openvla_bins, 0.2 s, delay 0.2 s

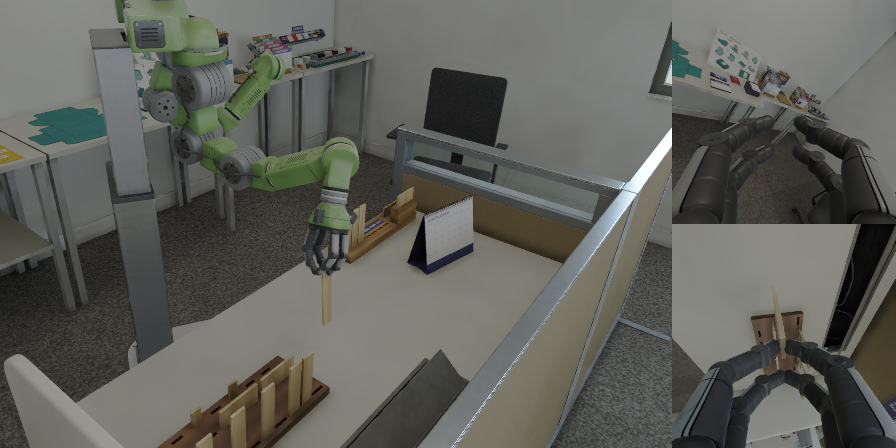R -31 101 1242, -16 98 6, 78 17 -60, 0, tips 19 -9 146, 18 7 146, -18 5 145, -18 -5 145. L -292 -617 2099, -29 -34 89, 77 -63 1, 20, tips 19 18 147, 18 -18 147, -18 -18 147, -18 18 147. Base. Camera 939, 4 -87 -48

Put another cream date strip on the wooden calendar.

144 111 157 129 128 129 0 128 128 128 128 128 128 128 128 128 128 128 128 128 128 128 128 128 128 40 128 128 128 128 128 128 128 128 128 128 128 128 128 128 128
